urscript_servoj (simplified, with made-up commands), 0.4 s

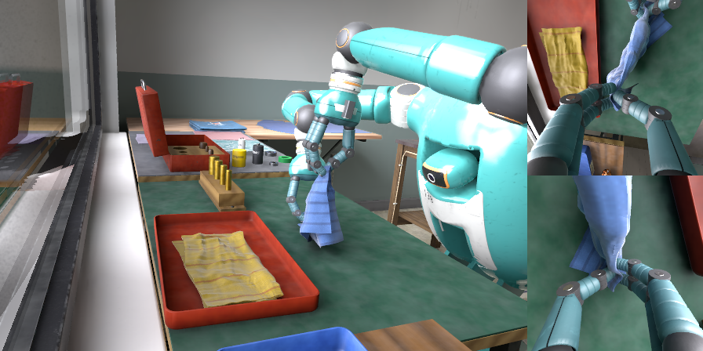R joints 90 68 -64 124 83 -68 93, 446 -101 25, 11 33 -94, 96 -29 0, 0, tips 0 -7 142, 12 6 145, -12 6 145. L joints 119 49 -65 104 -87 98 -102, 492 39 179, 17 -1 -99, -98 7 -17, 0, tips 0 6 143, 12 -7 145, -12 -7 145. Torso joints 387. Base. Camera 865 696 349, -35 -90 -25, -94 34 6
right: servoj([1.5657, 1.1949, -1.1126, 2.1610, 1.4453, -1.1939, 1.6223])
right: rq_move(255)
right: set_thumb([0.000, -0.007, 0.142])
right: set_index([0.012, 0.006, 0.145])
right: set_middle([-0.012, 0.006, 0.145])
left: servoj([2.0780, 0.8496, -1.1339, 1.8080, -1.5227, 1.7115, -1.7804])
left: rq_move(255)
left: set_thumb([0.000, 0.006, 0.143])
left: set_index([0.012, -0.007, 0.145])
left: set_middle([-0.012, -0.007, 0.145])
set_torso([0.387])
set_base([0.000, 0.000, 0.0000])

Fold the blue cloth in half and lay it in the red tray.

right: servoj([1.6426, 1.2144, -1.0849, 2.1601, 1.5098, -1.2878, 1.5866])
right: set_thumb([0.000, 0.003, 0.138])
right: set_index([0.012, -0.002, 0.141])
right: set_middle([-0.012, -0.002, 0.141])
left: set_thumb([0.000, -0.005, 0.138])
left: set_index([0.012, 0.004, 0.140])
left: set_middle([-0.012, 0.002, 0.141])
